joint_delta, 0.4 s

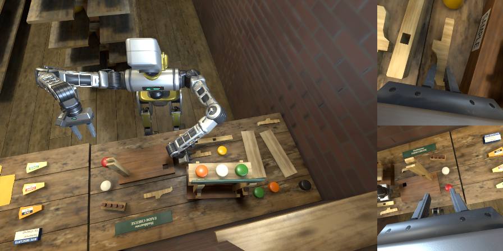R joints 149 57 -108 102 -68 94 36, 420 -265 372, 43 6 -90, 15 -99 0, 48. L joints 107 21 -128 96 -84 86 -16, 435 199 21, -6 48 -88, 99 12 0, 21. Torso joints 347. Base. Camera 749 127 1119, -43 6 -90, 6 100 4

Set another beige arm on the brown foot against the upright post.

R500500500500500500500500 L545517547508586562490479 B500500500
